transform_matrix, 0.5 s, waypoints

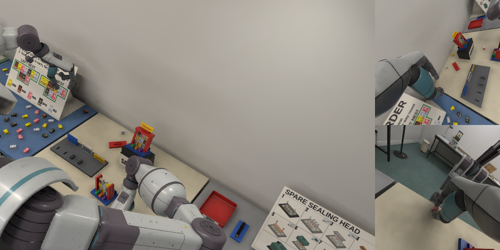R 388 -183 32, -6 -1 -100, -100 -2 6, 5, tips 21 38 153, 24 73 156, 9 55 93. L 618 355 319, 0 0 -100, -76 65 0, 16, tips 22 -32 153, 23 -84 155, 9 -54 93. Base. Camera -224 -643 1274, 69 30 -66, 53 -83 17
right matrix: 0.022 -0.998 -0.059 0.388 -1.000 -0.021 -0.010 -0.183 0.009 0.059 -0.998 0.032; gripper: 0.005; thumb: 0.021 0.038 0.153; index: 0.024 0.073 0.156; middle: 0.009 0.055 0.093
left matrix: -0.646 -0.764 -0.004 0.618 -0.764 0.646 -0.001 0.355 0.004 0.002 -1.000 0.319; gripper: 0.016; thumb: 0.022 -0.032 0.153; index: 0.023 -0.084 0.155; middle: 0.009 -0.054 0.093
base: 0.000 0.000 0.000

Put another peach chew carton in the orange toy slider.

right matrix: 0.022 -0.998 -0.057 0.388 -1.000 -0.022 -0.010 -0.183 0.009 0.057 -0.998 0.029; gripper: 0.000; thumb: 0.021 0.047 0.152; index: 0.025 0.061 0.153; middle: 0.009 0.055 0.089
left matrix: -0.646 -0.764 -0.004 0.618 -0.764 0.646 -0.001 0.356 0.004 0.002 -1.000 0.319; middle: 0.009 -0.055 0.092
